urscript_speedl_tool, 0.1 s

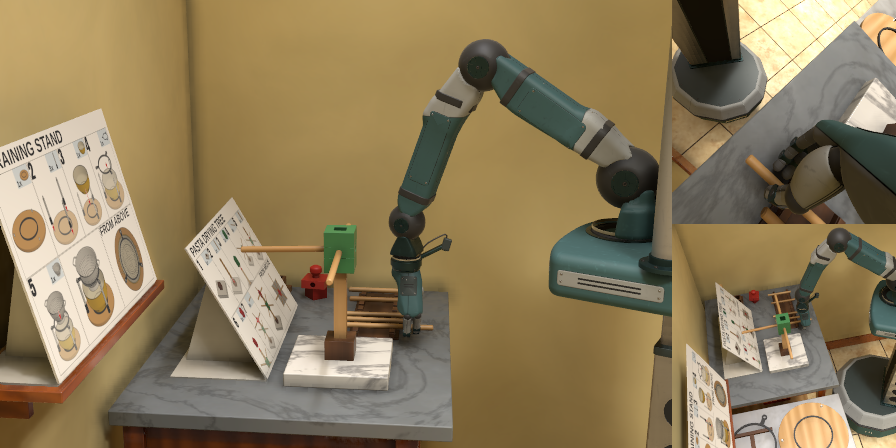R 163 717 1873, 5 80 60, -7 60 -80, 19, tips 15 30 125, 22 64 126, 4 64 126. Base. Camera 754, 0 26 97, 100 0 0

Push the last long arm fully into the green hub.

speedl(in_tool([-0.003, 0.001, 0.038, -0.01, 0.03, 0.03]), a=5)
rq_move(204)
set_thumb([0.000, 0.000, 0.000])
set_index([0.000, 0.000, 0.000])
set_middle([0.000, 0.000, 0.000])
set_base([0.000, 0.000, 0.00])
